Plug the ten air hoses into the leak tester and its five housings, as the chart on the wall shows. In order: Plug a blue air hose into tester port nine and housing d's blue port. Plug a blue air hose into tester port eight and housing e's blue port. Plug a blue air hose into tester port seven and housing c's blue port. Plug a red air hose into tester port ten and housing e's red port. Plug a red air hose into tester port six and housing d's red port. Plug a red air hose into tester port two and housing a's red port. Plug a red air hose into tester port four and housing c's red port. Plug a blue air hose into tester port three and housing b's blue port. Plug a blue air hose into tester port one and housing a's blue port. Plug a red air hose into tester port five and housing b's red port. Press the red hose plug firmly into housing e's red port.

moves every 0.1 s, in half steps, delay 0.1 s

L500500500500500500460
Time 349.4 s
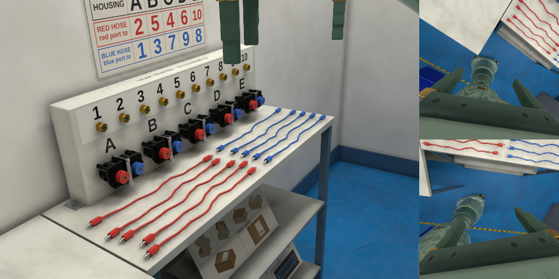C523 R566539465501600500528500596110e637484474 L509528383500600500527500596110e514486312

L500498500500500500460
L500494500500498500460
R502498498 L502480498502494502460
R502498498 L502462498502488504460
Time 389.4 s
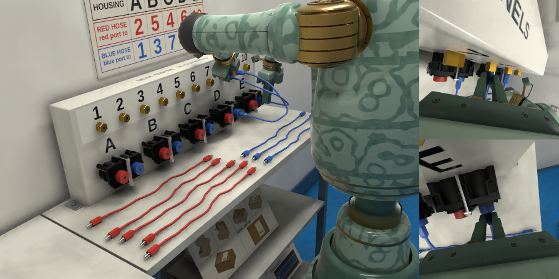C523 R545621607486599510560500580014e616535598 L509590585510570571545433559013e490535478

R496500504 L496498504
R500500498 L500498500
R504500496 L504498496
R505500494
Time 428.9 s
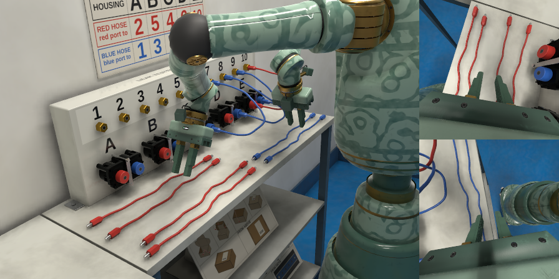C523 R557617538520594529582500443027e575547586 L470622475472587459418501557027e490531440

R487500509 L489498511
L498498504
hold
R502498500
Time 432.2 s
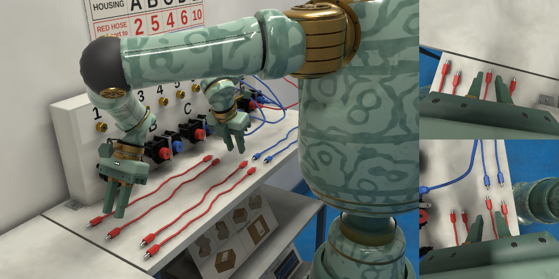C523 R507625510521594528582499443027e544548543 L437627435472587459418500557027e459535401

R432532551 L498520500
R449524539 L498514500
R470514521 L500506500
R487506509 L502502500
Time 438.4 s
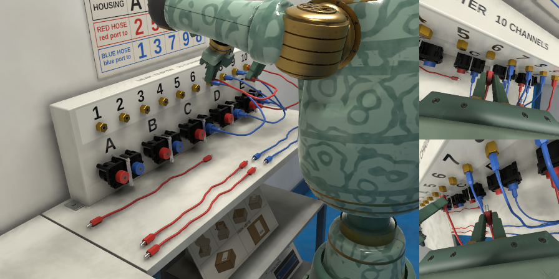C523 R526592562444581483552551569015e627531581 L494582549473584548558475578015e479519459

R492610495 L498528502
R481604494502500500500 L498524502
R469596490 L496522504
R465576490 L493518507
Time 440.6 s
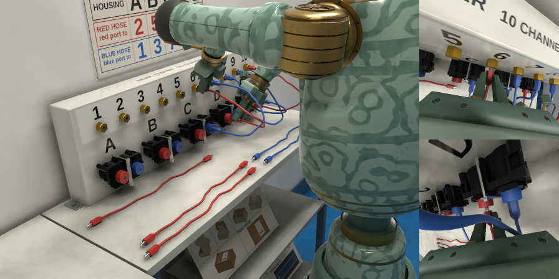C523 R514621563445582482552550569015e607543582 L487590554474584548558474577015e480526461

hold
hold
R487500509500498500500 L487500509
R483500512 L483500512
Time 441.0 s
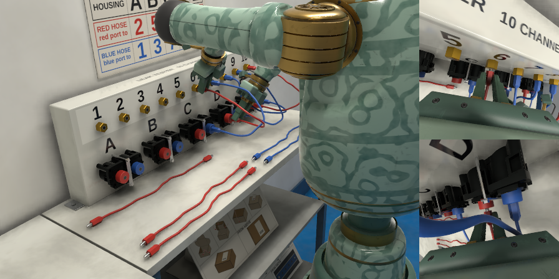C523 R514621563445582481552551569015e606543582 L487590554474584547558474577015e480526462

R478500514 L478500516
R476500517 L474502519
R476500517
R483500510
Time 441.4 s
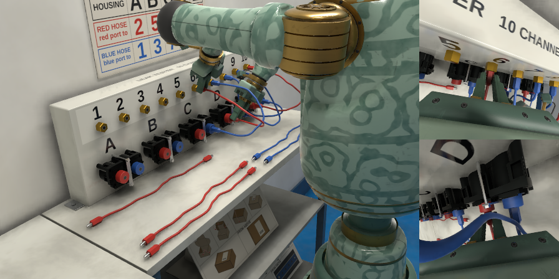C523 R513621564446582481552550569015e605543582 L486590555475585547558474578015e481527462

R489500507 L487500509
R494500503 L494500503
R500500498 L498500500
R502500496 L502500496
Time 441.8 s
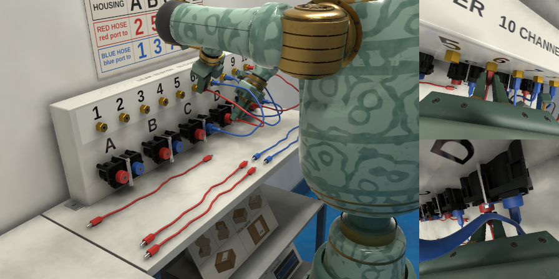C523 R512621564445582481552551569015e606543582 L486590555474584548558474577015e480526462

R503500494
hold
hold
R502498496500500498512 L502500496500498500512
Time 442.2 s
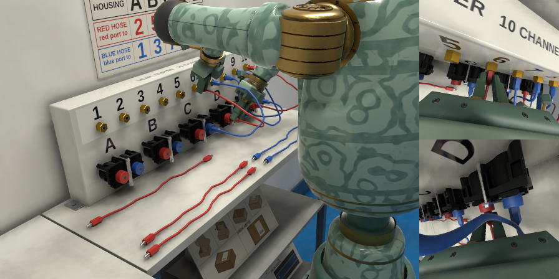C523 R512622564445581482552551569015e606543582 L486590555473583548558474577015e480526462

hold
R502498496 L502498498500500500500
hold
hold
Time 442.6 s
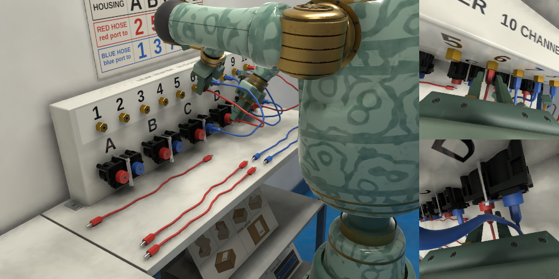C523 R513621563445582482552550569027e606542582 L487591555473584548558474578027e480526462

hold
R502496500 L500496496
R508490501 L503490492
R512480503 L507482489
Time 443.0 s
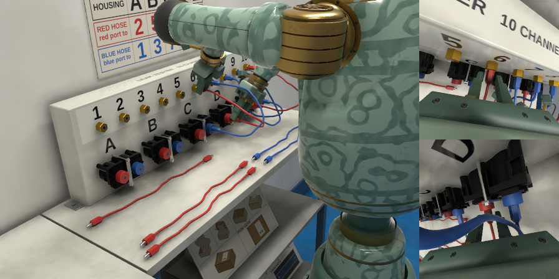C523 R514621564445582482552550569027e607542582 L487590554473584548558474578027e480525461

R518462504 L514470479
R521442506 L523462470e488474483
R517420506 L534460462e488470481
R512404503 L543462455e490466481
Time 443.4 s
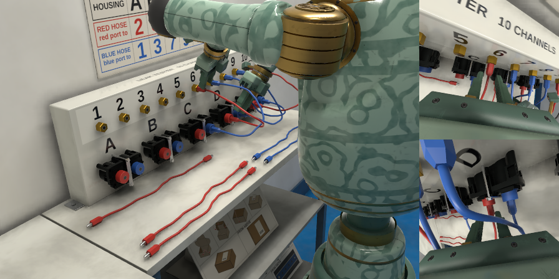C523 R517610565445582482552550569027e614537583 L491583549473583548558474577027e478520458

R506390501 L550466449
R504386498 L554470448
R500386498500502500500 L552474447498498500500
R498392496500504500500e510456497 L544476445498496500500
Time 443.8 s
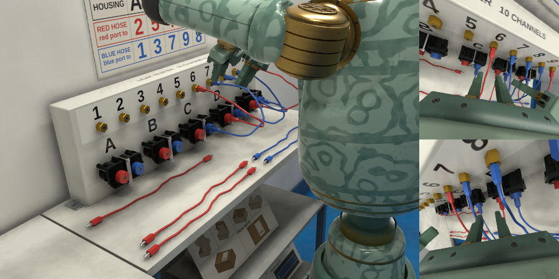C523 R518587565445582483553550569027e619529582 L502576538473583548557474578027e477512454

R493412487500510498500 L521482440498490498500
R488436479500518496500 L493488433496484498500
R483466468503526494500 L460498425494476497500
R480488462505530492500 L434500422494472495500e465496438
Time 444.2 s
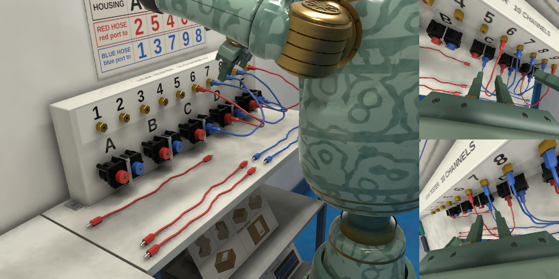C523 R516573561446583490562548562027e617522582 L502574524469584543548475584027e474507447

R479500457503532492500 L419504418494470495500
R477504453503534494500 L413506416494468495500
R477504453503534494500 L413506416494468495500
R479506453503534492500 L413506416494468495500
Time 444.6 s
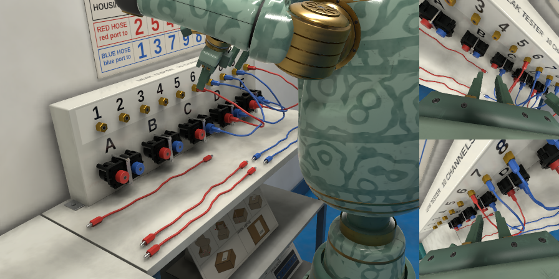C523 R512574552449586505577543547027e604518582 L485575507464587534528476593027e466507431

R479504453501534492500 L411506414494468495500
R479504451501534494500 L413506414496468496500
R481504452501534494500 L415504416497468494500
R483506452501534492500 L417504416497468494500
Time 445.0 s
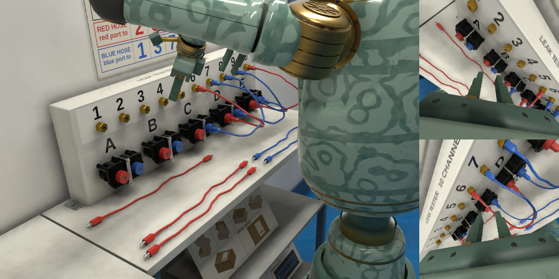C523 R508575543457588518589538526027e586514578 L466576490461589523505478597027e462509412

R481506454499534492500 L417504418496468496500
R481506454499532492500 L415506418496468496500
R481506452499532492500 L415504416499468494500
R483506452499534492500 L419504416499468494500
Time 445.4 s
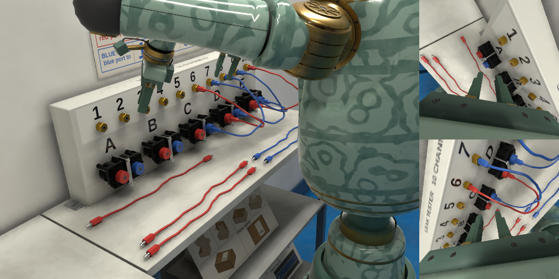C523 R503577533468591527595532503027e570511570 L449577472461591512482479596027e462511395

R483506450497534492500 L419504418498468496500
R483508452497534492500 L418506420498468496500
R483514454497534494500 L422512423499468494500
R484524460497534494500 L431522432501468494500
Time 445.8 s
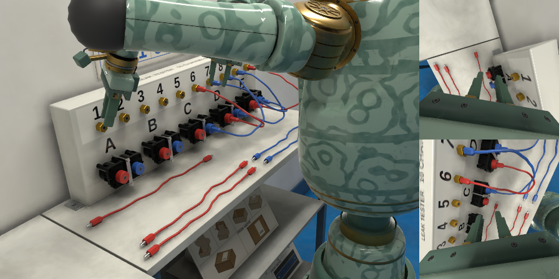C523 R500579523481593532594526479027e556512559 L432579456464593503459481589027e464515384

R485548474495534493500 L449546448501468494500
R487572489495532493500 L470570466501470494500
R488594501494534495500 L486594482501468494500
R489606507494534495500 L495606493500470496500
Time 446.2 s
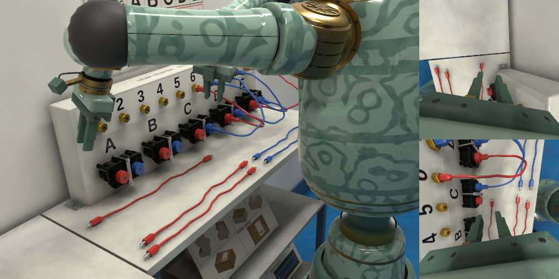C523 R497593520494595532587521455027e548522553 L424593447469595496439483577027e463521383

R489612509494530495500 L502610498502472496500
R489614513494526497500 L504612500502476496500
R486608515496518500500 L504608502502482498500
R484602516498512500500 L504602502502490498500
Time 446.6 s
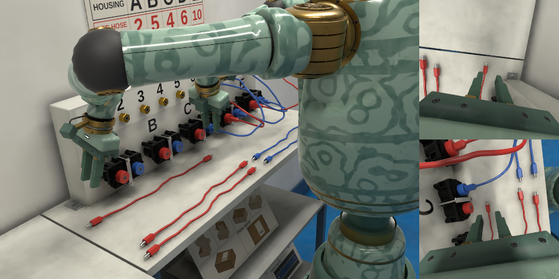C523 R494613522503596529578516439027e546534550 L424613447472596491427485566027e461529388

R482582514 L502580502502496500500
R485560512 L502558500
R489532511 L502534500
R493514505 L502514502
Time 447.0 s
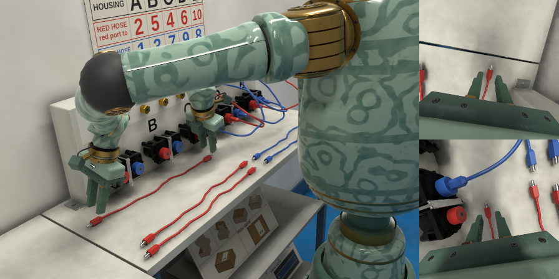C523 R491629525504596528575516436027e544548544 L424630447473596491425484564027e461539394

L502502502
R500500500 L502500500
hold
hold
hold
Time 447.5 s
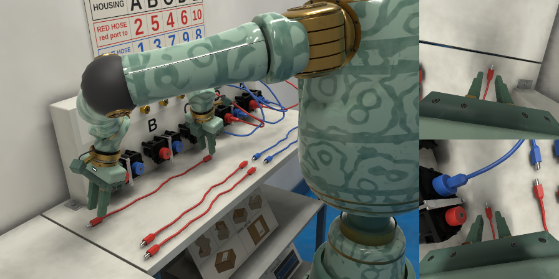C523 R490630525503596528576516437027e544548544 L424630447472596491425484564027e461540394

R502500500500500500496 L500500500500500498496
R502504502 L500504502502500498500
R500516504 L498516504504500496500
R499526506500502498500 L493528505507502495500
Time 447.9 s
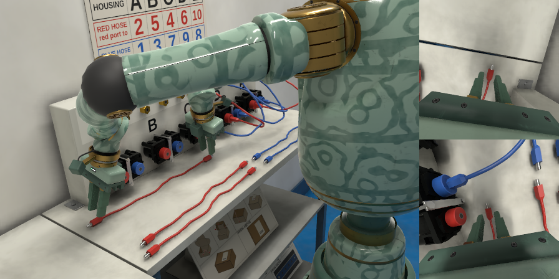C523 R490632525503596528576516437023e545549544 L424632447474596493424484564023e461541394

R497532506 L491534507
R497532506 L493532507504500498500
R498522504 L497522506
R500510502 L500510502500500500500
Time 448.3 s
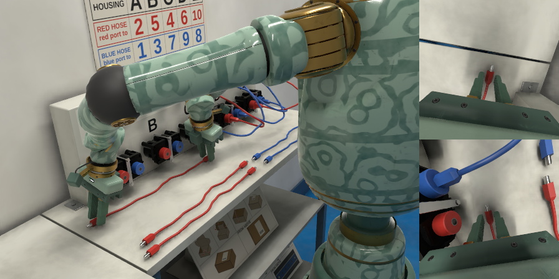C523 R489637527505596528575515436023e544552542 L422638449476597495424484563023e461544396

L500502500
hold
hold
R500500500500500500477 L500502500500500500477
hold
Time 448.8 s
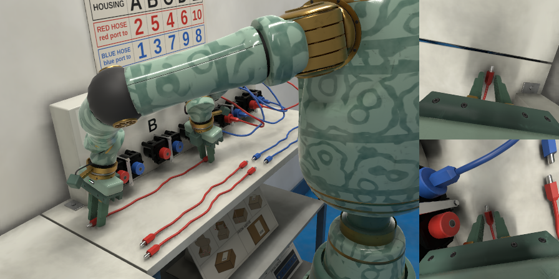C523 R489638527505596528575515436023e544553541 L422638449476597495424485564023e461545397

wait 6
R500502500
hold
hold
hold
R500498500 L500500500
R504490498 L502494498
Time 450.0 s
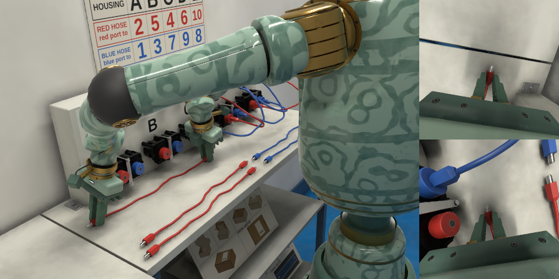C523 R489638527505596528575515436015e544553541 L422638449476597495424485564015e461545397

R509480495500498502500 L504488496
R515470488502494502500 L509478495500502500500
R522466482504488504500 L511472493500504500500
R521464478505478507500 L513474489500508500500
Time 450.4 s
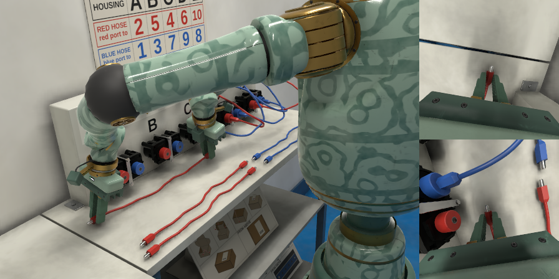C523 R492633524501596530578518440015e545549545 L423635448476597496425484565015e461542394

R517464476505470507500e507476523 L518478486500516498500
R503464476505466509500 L522480484498524498500
R485462476505464511500 L526484485496532498500
R469460474507462513500 L523482489496536498500
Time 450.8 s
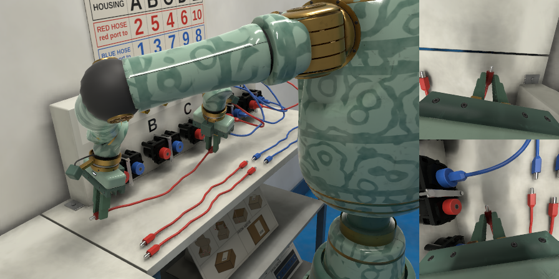C523 R493625520487594532588526461013e546543549 L428631445476597498437486576015e462539388

R459460473505462513500 L521482492496536498500
R453460473503462512500 L518482504496536498500
R453460471503462512500 L519482514496538498500e498482502
R451458470502462514500 L520482522496538498500
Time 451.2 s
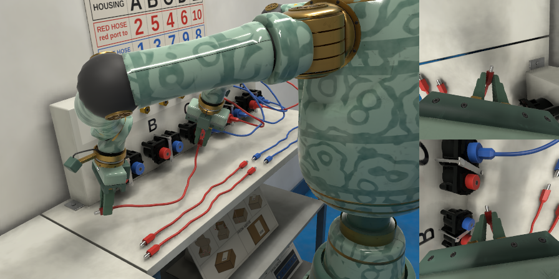C523 R483617514470591529593534487013e544538547 L431627445478598502460489591015e462536385

R453460471500464514500 L523486525496536498500
R453458469498462514500 L523488527496536500500
R453460469498462514500 L523486529498536500500
R455460469498462514500 L523486527498536500500
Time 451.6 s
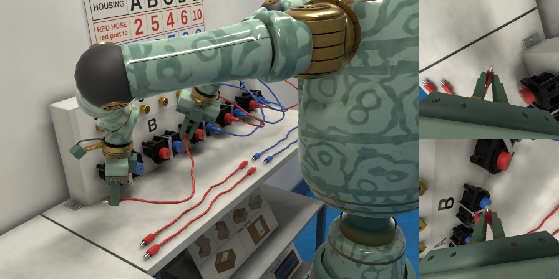C523 R473609507455588518589543512013e544535547 L436624451480598505485492599015e462534387

R455458469496462514500 L523486527496538500500
R455460469494462513500 L523486527496538500500
R455460469494462513500 L523488529496538500500
R455460467494462513500 L523488527496536502500
